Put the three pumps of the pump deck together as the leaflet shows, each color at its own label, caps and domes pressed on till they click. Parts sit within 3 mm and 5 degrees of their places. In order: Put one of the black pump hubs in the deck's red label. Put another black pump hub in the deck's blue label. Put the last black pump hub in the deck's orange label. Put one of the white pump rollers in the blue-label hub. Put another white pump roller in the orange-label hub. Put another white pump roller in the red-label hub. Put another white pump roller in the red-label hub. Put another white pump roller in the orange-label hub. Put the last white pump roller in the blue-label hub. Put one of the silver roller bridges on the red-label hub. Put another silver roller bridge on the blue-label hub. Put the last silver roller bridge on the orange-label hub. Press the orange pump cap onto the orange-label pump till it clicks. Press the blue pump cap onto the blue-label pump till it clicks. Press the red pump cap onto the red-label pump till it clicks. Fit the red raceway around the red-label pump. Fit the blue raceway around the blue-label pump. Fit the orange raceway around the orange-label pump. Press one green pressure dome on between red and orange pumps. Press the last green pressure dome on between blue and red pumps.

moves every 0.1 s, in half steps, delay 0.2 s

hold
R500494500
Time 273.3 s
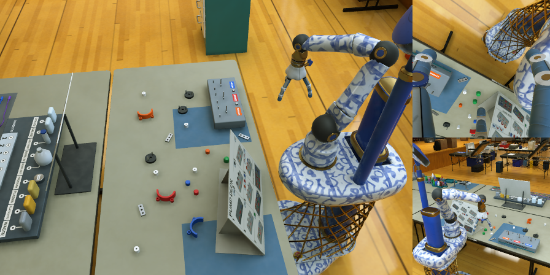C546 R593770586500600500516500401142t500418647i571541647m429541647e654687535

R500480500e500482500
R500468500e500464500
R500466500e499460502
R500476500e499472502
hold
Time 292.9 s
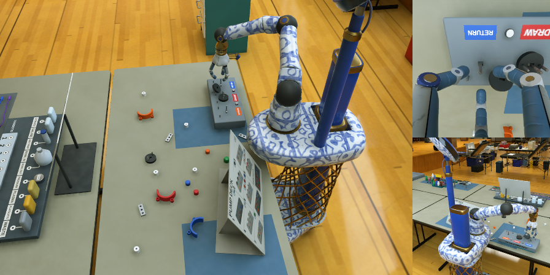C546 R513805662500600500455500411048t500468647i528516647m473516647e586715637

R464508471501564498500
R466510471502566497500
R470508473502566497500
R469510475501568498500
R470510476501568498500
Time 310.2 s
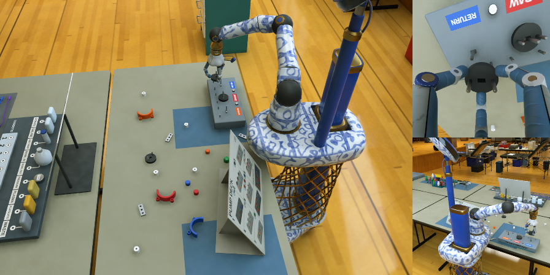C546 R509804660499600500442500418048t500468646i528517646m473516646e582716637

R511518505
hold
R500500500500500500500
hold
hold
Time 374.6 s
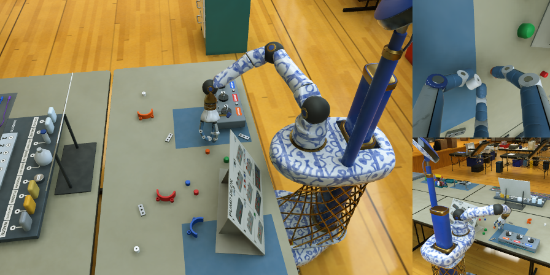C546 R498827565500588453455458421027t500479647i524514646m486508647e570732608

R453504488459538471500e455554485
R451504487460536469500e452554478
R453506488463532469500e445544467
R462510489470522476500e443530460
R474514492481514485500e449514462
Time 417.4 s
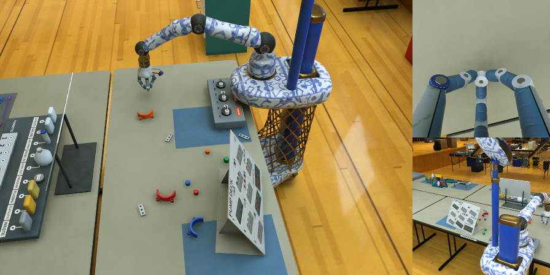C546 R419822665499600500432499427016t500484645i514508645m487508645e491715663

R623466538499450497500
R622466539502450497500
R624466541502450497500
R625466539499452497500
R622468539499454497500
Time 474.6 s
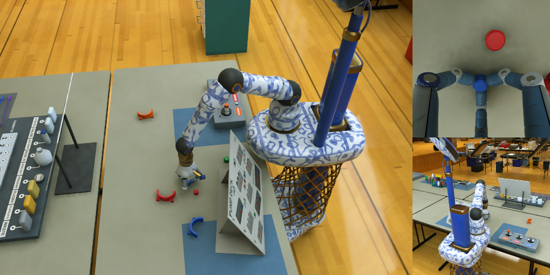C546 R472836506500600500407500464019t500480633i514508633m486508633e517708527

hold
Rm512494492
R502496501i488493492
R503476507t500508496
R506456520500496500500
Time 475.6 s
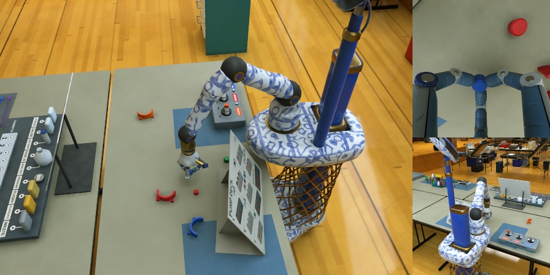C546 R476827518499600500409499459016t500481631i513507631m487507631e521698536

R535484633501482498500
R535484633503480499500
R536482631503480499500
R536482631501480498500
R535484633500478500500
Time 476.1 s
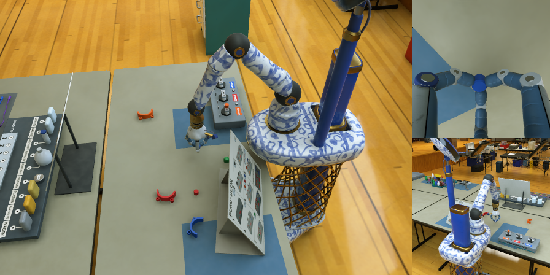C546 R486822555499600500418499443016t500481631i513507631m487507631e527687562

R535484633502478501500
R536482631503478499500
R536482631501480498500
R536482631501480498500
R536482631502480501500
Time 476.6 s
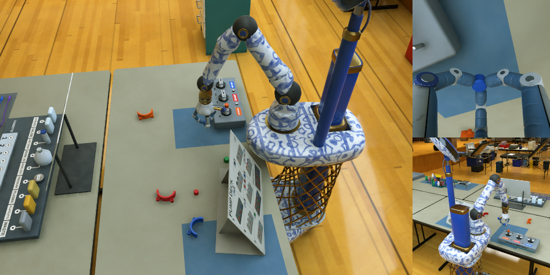C546 R494818587499600500430499429016t500481631i513507631m487507631e534684580

R537482630502480501500e539504557
R536484631503480499500i489492491m511494492
R535484633503480499500
R534482630500482500500
R537482630500484500500
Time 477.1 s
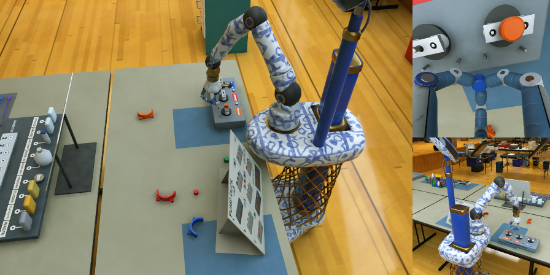C546 R504813621499600500444499417016t500481631i513507631m487507631e546685598

R537484627503486499500
R534484620503486499500
R527490594502490501500
R519498563502494501500
R507502529
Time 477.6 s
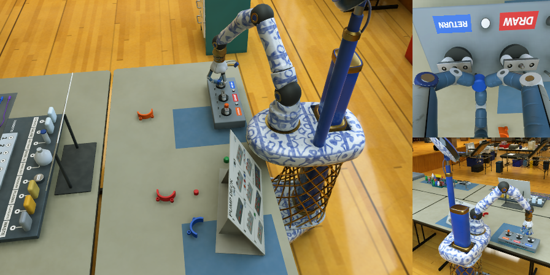C546 R512809654500600499457499410016t500481631i513507631m487507631e555690613

hold
hold
hold
R500500500
hold
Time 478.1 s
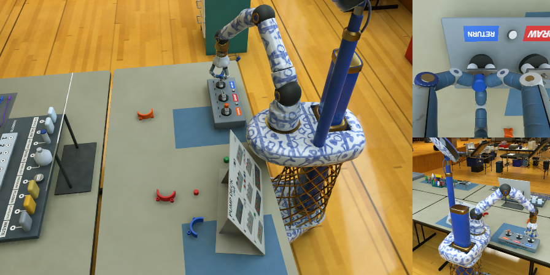C546 R515809663500600500459500409016t500481631i513507631m487507631e556693617

R499502497
R499504494499500497500
R498506496
R498508499
R500512500i489492491m510493492
R501514498
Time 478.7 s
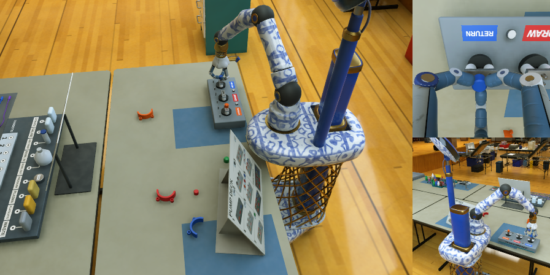C546 R514810662501600500459500409016t500481631i513507631m487507631e555694617

R500516500
R500514500
R500512500
R500512500
R499512502
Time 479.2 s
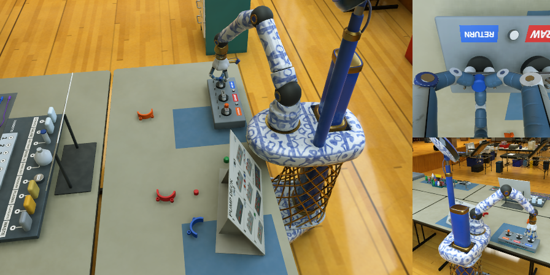C546 R515813662501600500459500409017t500480631i513507630m487506631e554695618

hold
R500506500i490492494m510494494
R500496500
R500490500
hold
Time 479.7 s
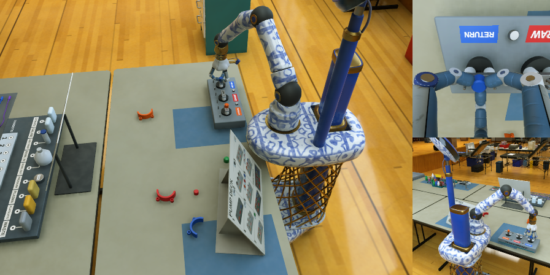C546 R515813662501600500459500409017t500480631i513507630m487506631e554695618

hold
Rt500509494i490492492m511494492
hold
Rt500505497i495495496m506497496
R502498501t500500501i499500500m500500501
Rt500499500i501500500m499500500
R500500500t500498500i501501500m499501500
Rt500498499i502501499m499501499
R500500500t500497499i502501499m498501499
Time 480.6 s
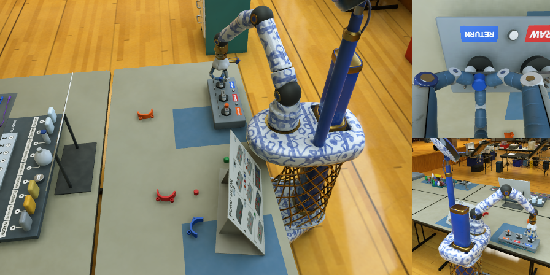C546 R515812662501600500459500409020t500478633i514507632m485507633e555695617

Rt500493500i509505500m491505499
Rt500495500i508505501m492505500
R499494497t500501501i503503501m497503501
R498474492t500498501i505503501m496504501
R496458476t500494502i507504502m493504502
R488464437
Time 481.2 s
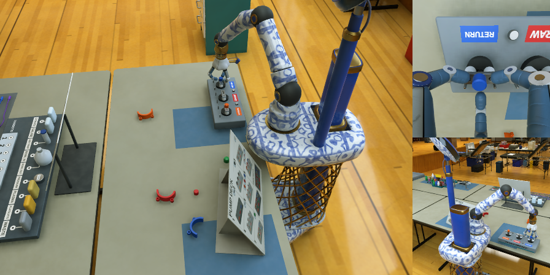C546 R515811662501600500459500409035t500474633i522512632m478512633e555693616

R479482398
R474500375t500499500
R473510370m500501500
R474514368
R472516367
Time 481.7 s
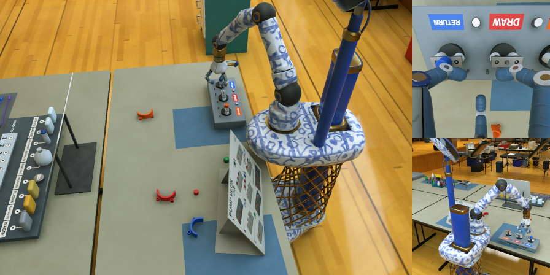C546 R511806643500600501459501409049t500467634i528516634m471516634e554685605

R472516367
R474514368
R476514369
R474514368
R472516367
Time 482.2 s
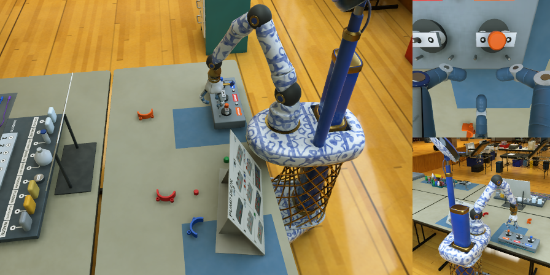C546 R504810605500600501459501409050t500467634i529516634m472517634e546680588

R474514368
R474514368
R475514367
R474516368
R472514367
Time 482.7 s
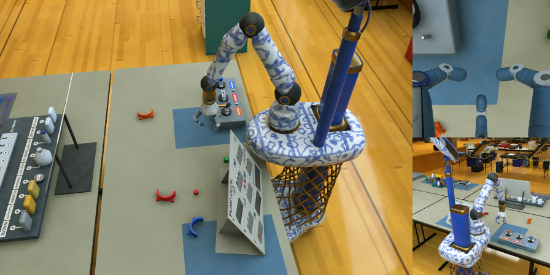C546 R497814570501600501459501409050t500467634i529516634m472517634e536681571

R474514368
R477514368
R477514368
R474514368
R474514368
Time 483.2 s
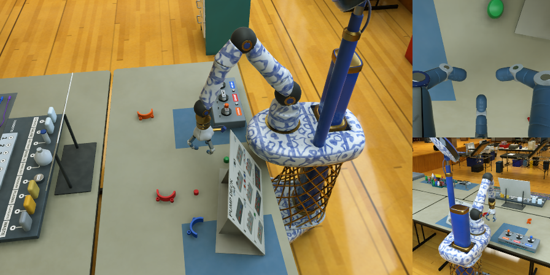C546 R490818535501600501459501409050t500467634i529516634m472517634e528687552

R475514371
R475514374
R479516386
R484524418
R491530456
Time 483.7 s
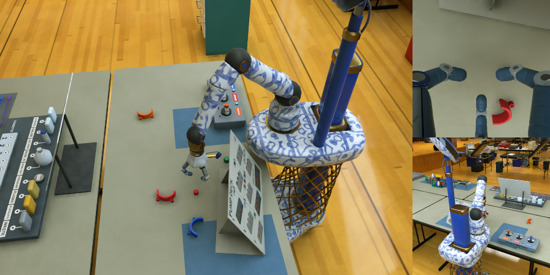C546 R484821505501600501459501409050t500467634i529516634m472517634e524695536

R495520485
hold
hold
hold
R499518502t500503498i497499498m502498498
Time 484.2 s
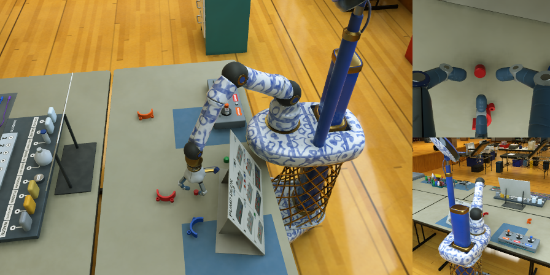C546 R482826493500600501459501409050t500467634i529516634m472517634e521702529

R501536503t500509498i493496498m507496498
R501540503t500511499i490495499m510494499
R501532503i489494500m511494500
R499520502t500506500i490494500m510494500
R500514500t500504500i495497500m505497500
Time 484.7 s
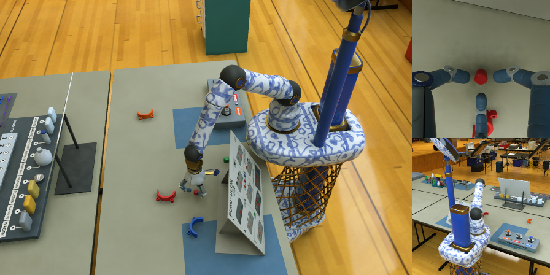C546 R482832493500600501460501409035t500475632i523513633m477513633e519706527

R500506500i496497500m504498500
Rt500499499i497499498m503499498
Rt500502497i492496494m508495494
Rt500507495i488493490m513493490
Rt500509495i487492490m513493490
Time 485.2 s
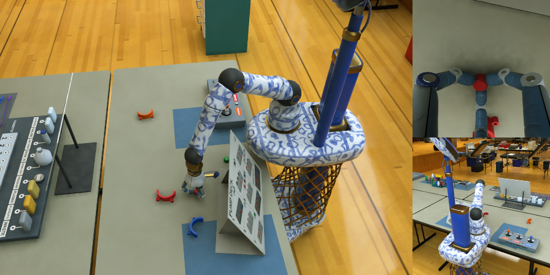C546 R482835493500600501459500409019t500480632i514508633m486508633e518708526

Ri488493492m512493492
hold
R502496501
R503476507
R506456520
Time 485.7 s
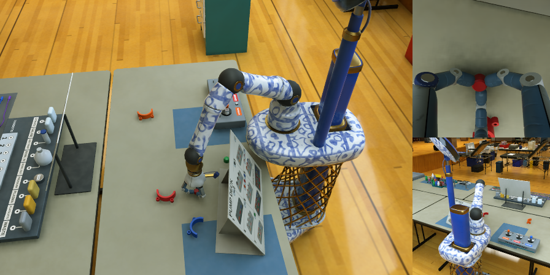C546 R482836493500600501459500409016t500481631i513507632m487507631e518708526

R514452559
R524460599
R529468624
R533474632
R533478632
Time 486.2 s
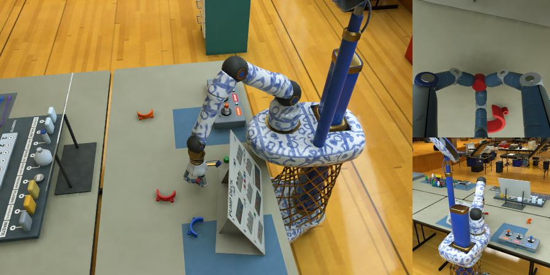C546 R485827505499600500459500409016t500481631i513507632m487507631e522698535

R534478635
R534478635
R535478633
R533478632
R533478632
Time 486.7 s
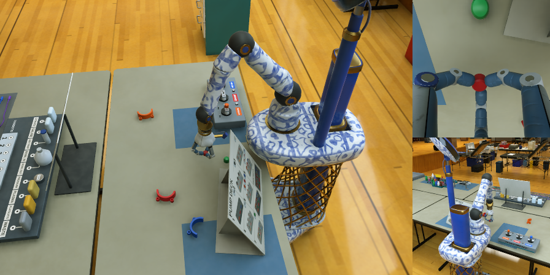C546 R495820543500600500459499409016t500481631i513507632m487507631e531684560

R533478632503500499500
R534478635
R534478635
R533478632
R533478632
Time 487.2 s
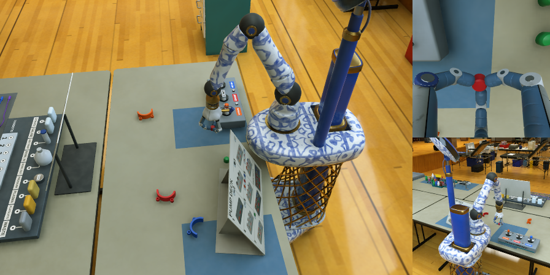C546 R504814578500600500459500409016t500481631i513507632m487507631e543679580

R533478632i488493491m511492492
R535478633
R533478632
R533478629
R531482621
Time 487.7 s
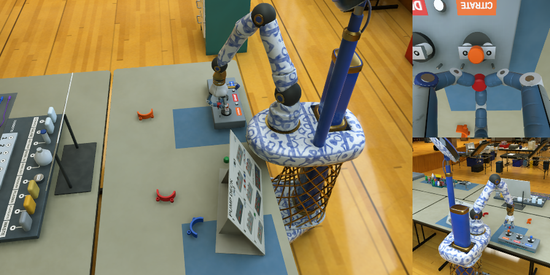C546 R511809609500600500459500409016t500481631i513507632m487507631e553678591

R522504586
R511524548
R504522519
R501508506
hold
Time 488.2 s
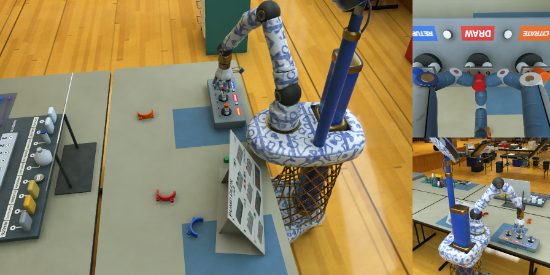C546 R518808635500600500459500409016t500481631i513507632m487507631e558682603

R499500497502500501500
hold
R500498500
hold
hold
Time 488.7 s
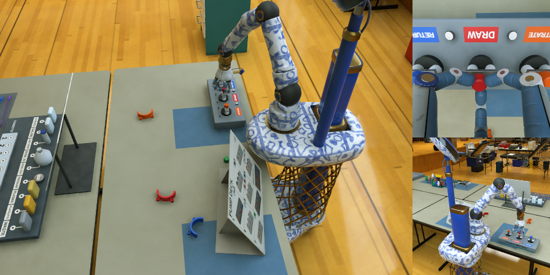C546 R518809635500600501459501409016t500481631i513507632m487507631e558682603

R497502498499500497500
R493504496m510492492
R495508497499500497500
R498512499
R500514500
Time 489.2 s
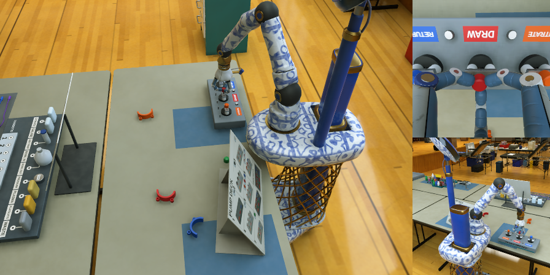C546 R517809635501600500459501409016t500481631i513507632m487507631e556683604

R500514500
R500514500
R500514500
R500514500
hold
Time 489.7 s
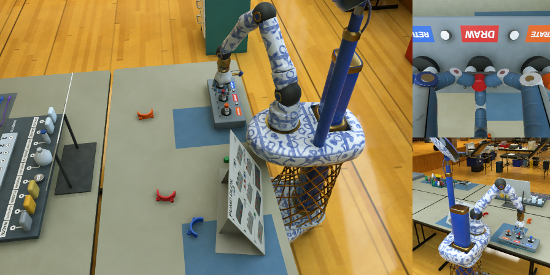C546 R517812635502600500459501409016t500481631i513507631m487506631e555684605

R499512502
R499510502
R499502502
R498492499t500508496i487494492m513494492
R498492499
R500494500
hold
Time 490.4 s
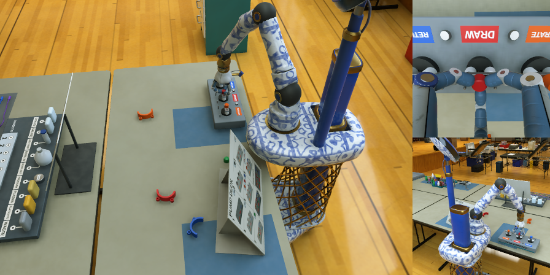C546 R517812635502600500459501409017t500480631i513507631m487506631e555684605

hold
R500496500t500504498i493496496m506496496
R500498500t500499500i499500500m500499500
Ri501500500m499500500
R500500500t500499499i501501499m499501499
Rt500498499i502501499m499501499
Rt500497499i502501499m498501499
Rt500493500i508505500m491505500
Rt500495501m492505501
Rt500498502i506504501
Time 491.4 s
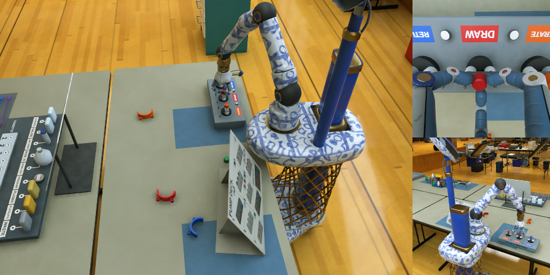C546 R517812635502600500459501409024t500476631i516508632m485509631e555684605

R498496499t500496501i506504501m494504501
R498478496500496500500t500493504i509506506m490506506
R495456490500492500500t500489510i510506511m489506511
R481446459500486500500t500488513i511507512m489506512
R464450427500482500500i508505508m492504508
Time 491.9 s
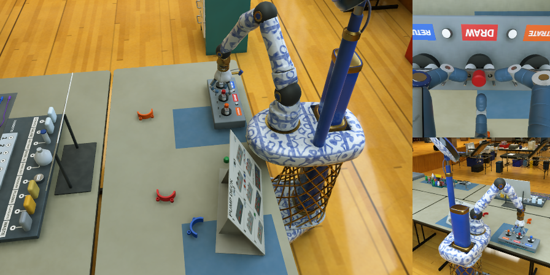C546 R517808634501600501462501408055t500465637i531518638m469518638e557682602

R452474402500478500500
R448498389498476499500t500498501
R444510385498472499500t500500499
R444512385498472499500t500499500
R444514382497470501500
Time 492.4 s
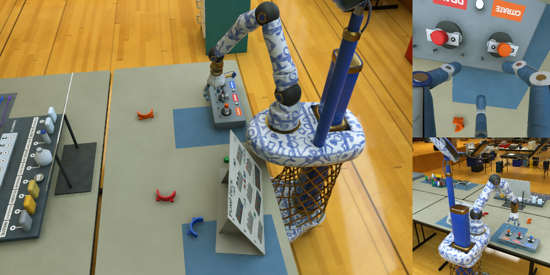C546 R505802609502600501482502402073t500457646i539522646m461522646e553677590

R444514385497468501500
R444512385499468502500
R445512383499466502500
R445512383497466501500
R444512385497466501500
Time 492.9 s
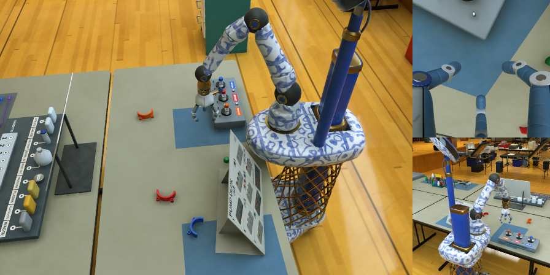C546 R492805581502600501507501400073t500456647i539522646m461522646e544679584

R446512386499466502500
R445510383499466502500
R445510383499466502500
R446512386498468503500
R446512386496468502500
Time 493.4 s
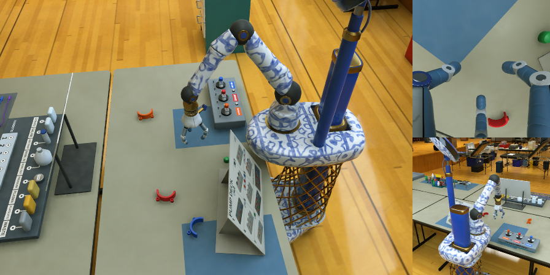C546 R477809550502600501538501408073t500456647i539522646m461522646e530686574

R444512385499468502500
R444512385499468502500
R444512385499470502500
R444512385498472503500
R445514387498474503500
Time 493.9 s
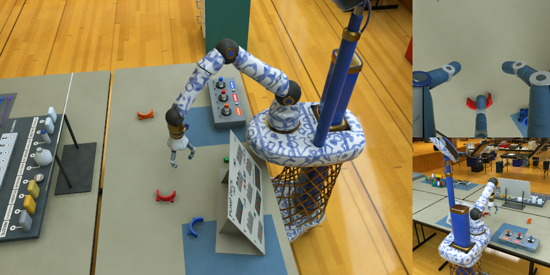C546 R463812520501600501564500423073t500456647i539522646m461522646e515699561

R448520394499478502500
R454530406499482502500
R468540439498486503500
R484542473498490503500
R494528494
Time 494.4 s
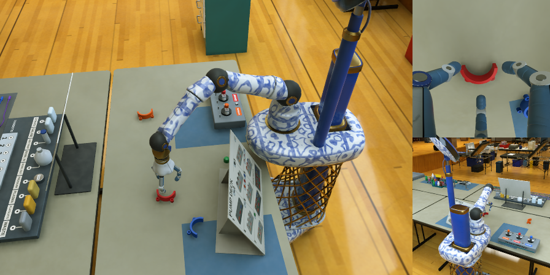C546 R450819491501600501579499438073t500456647i539522646m461522646e505723541

hold
hold
hold
hold
hold
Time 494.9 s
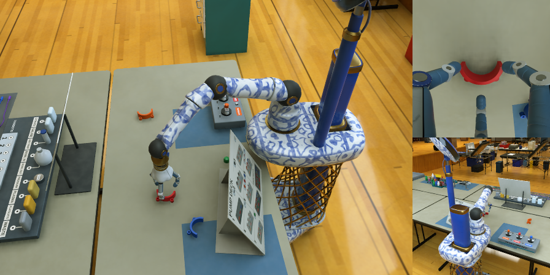C546 R449823490500600500580500440073t500456647i539522646m461522646e504725540

R499512502500498500500
R502526501
R502532501
R502528501
R500524500
R500520500
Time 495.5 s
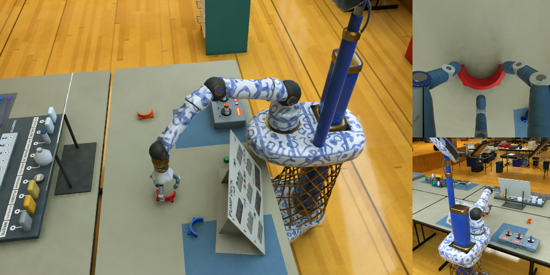C546 R449827490500600500581500441073t500456647i539522646m461522646e503728539

hold
hold
hold
Rm511494501
Rm510495502
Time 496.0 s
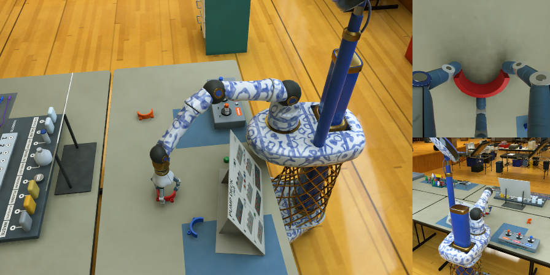C546 R449831490500600500581500441073t500456647i539522646m461522646e503730539

Rm511494501
Rm512493499
Rm513493498
Rm513493498
Ri498501500m514492497
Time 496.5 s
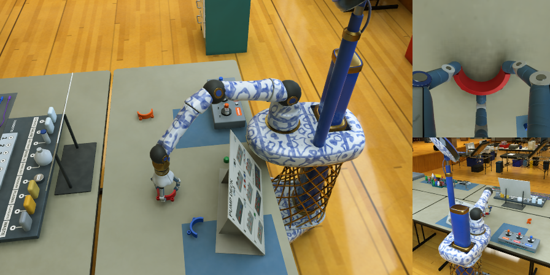C546 R449831490500600500581500441065t500455647i540522646m473516648e503730539

Ri497502500
Ri496502500
Rm512493496
Rt500502500
hold
R501498503
R503478507500502500500
R508458520500508500500
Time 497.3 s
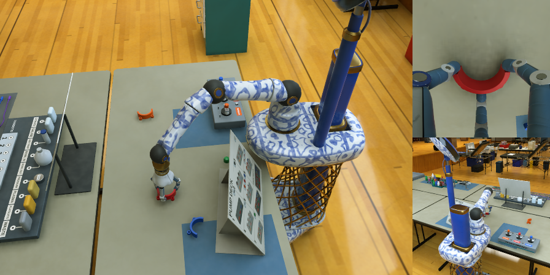C546 R449831490500600500581500441065t500454647i542520647m475515649e503730539

R524452554500514500500
R542460590500520500500
R551470612500526500500
R555476620501528498500
R556480623501530498500
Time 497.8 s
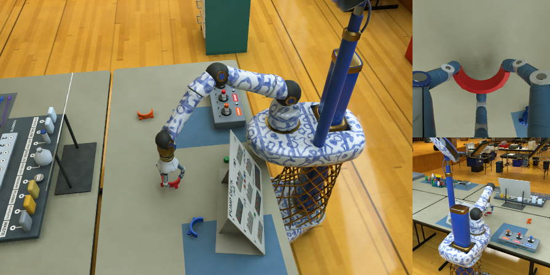C546 R455822504499600499573500431065t500454647i542520647m475515649e506716548

R556480623501532498500
R556480623499534497500
R556480623501536496500
R556482625502536497500
R555482624501536498500
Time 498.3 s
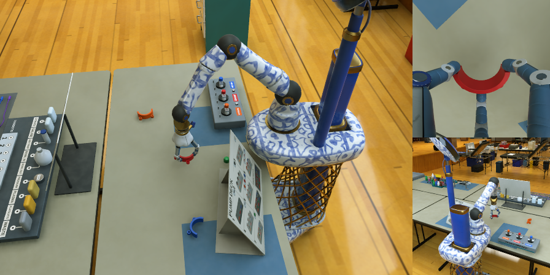C546 R470816536499600499550500413065t500454647i542520647m475515649e517697565

R555480624501538498500
R555480624501538498500
R556482623499538497500
R556482623499538497500
R556482623501536498500
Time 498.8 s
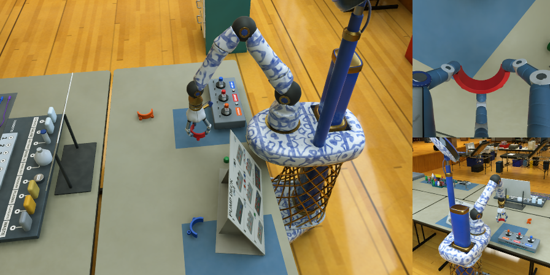C546 R484811569499600500518500402065t500454647i542520647m475515649e532685579

R556480623501534498500
R556480623500534500500
R556482623500534500500
R554482622501532498500
R556480623501528498500
